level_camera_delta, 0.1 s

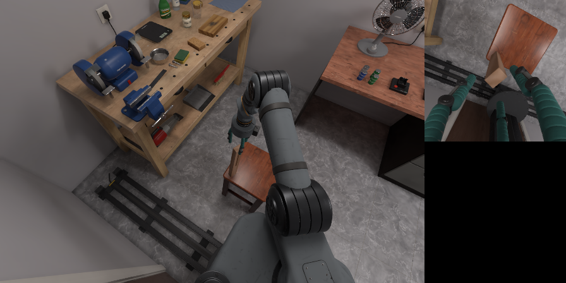R 132 884 496, 0 100 0, 83 0 56, 76. Base. Camera 1741, 0 87 50, 100 0 0

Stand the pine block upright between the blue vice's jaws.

R502527500501501500495
